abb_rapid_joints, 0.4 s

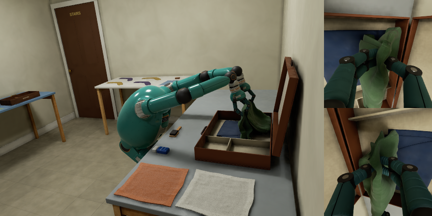R joints 138 44 -83 54 -87 86 43, 718 -107 972, 34 0 -94, -94 4 -34, 3, tips 0 -10 145, 12 9 146, -12 10 146. L joints 139 38 -84 46 -86 85 35, 732 87 969, 34 0 -94, 94 -6 34, 2, tips 0 14 144, 12 -6 144, -12 -6 145. Torso joints 312. Base. Camera 845 -1533 1506, -40 86 -31, 91 39 -10
T_ROB_R: MoveAbsJ [137.9,43.7,-82.9,54.0,-87.3,86.4,43.1], vmax, fine, tool0;
T_ROB_R: g_MoveTo 2.6;
T_ROB_R: Set_thumb [0.0,-10.3,145.1];
T_ROB_R: Set_index [11.5,8.9,145.9];
T_ROB_R: Set_middle [-11.5,9.8,145.6];
T_ROB_L: MoveAbsJ [138.5,38.1,-84.2,45.8,-86.5,85.3,34.6], vmax, fine, tool0;
T_ROB_L: g_MoveTo 2.5;
T_ROB_L: Set_thumb [0.0,13.7,143.6];
T_ROB_L: Set_index [11.5,-5.7,144.4];
T_ROB_L: Set_middle [-11.5,-6.1,144.7];
Set_torso [312.2];
Set_base [0.0,0.0,0.0];

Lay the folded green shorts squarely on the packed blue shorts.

T_ROB_R: MoveAbsJ [137.4,46.5,-82.7,61.0,-86.7,87.1,47.1], vmax, fine, tool0;
T_ROB_R: g_MoveTo 0.0;
T_ROB_R: Set_thumb [0.0,21.7,124.1];
T_ROB_R: Set_index [11.5,-16.6,131.9];
T_ROB_R: Set_middle [-11.5,-15.6,132.0];
T_ROB_L: MoveAbsJ [138.0,41.6,-84.1,53.7,-85.9,86.2,38.9], vmax, fine, tool0;
T_ROB_L: g_MoveTo 0.0;
T_ROB_L: Set_thumb [0.0,-15.0,126.7];
T_ROB_L: Set_index [11.5,14.6,133.3];
T_ROB_L: Set_middle [-11.5,15.7,132.5];
Set_base [0.0,0.1,0.0];
